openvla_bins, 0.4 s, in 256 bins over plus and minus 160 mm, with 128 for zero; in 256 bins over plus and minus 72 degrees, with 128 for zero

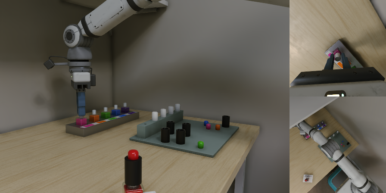R -197 45 770, 0 99 14, -35 -13 93, 23. Camera 225, 1 -99 -14

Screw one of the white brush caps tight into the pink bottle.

128 128 128 128 44 116 54
